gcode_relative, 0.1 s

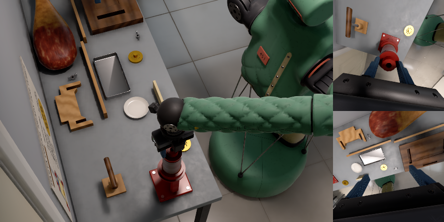R 594 -497 345, 0 0 -100, -34 -94 0, 110. L 702 130 258, 0 0 -100, -99 16 0, 48. Camera 1048 578 1439, -30 -41 -86, -82 57 1

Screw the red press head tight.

T1 G91 G1 X0.3 Y0.5 Z0.0
T2 G91 G1 X0.0 Y0.0 Z0.0 A0.0 B0.0 C3.7 S48.3
